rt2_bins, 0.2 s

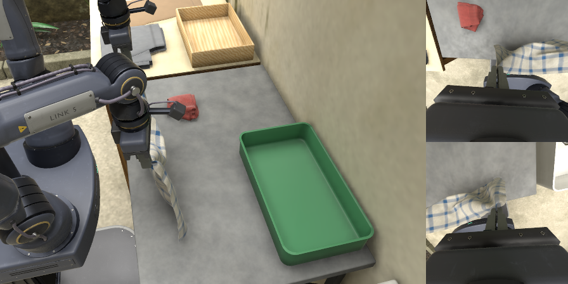R 336 -180 1118, 6 2 -100, -15 -99 -3, 3. L 329 156 1138, 7 -1 -100, -3 -100 0, 3. Base. Camera 357 -705 1714, 16 67 -73, 97 -23 0

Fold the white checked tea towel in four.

0 110 108 138 123 129 151 255 111 137 130 129 130 134 241 128 128 128
